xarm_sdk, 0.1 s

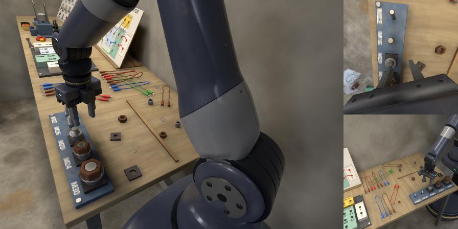R 505 89 94, 1 0 -100, 29 -96 0, 46. Base. Camera 14 225 483, 55 -59 -59, -65 -75 15
arm.set_servo_cartesian([504.8, 89.3, 93.5, -180.0, -0.7, 16.6])
arm.set_gripper_position(352)
base.move(0.0, 0.0, 0.0)

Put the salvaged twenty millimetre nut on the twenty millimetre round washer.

arm.set_servo_cartesian([514.8, 36.8, 84.9, -180.0, -0.6, 20.1])
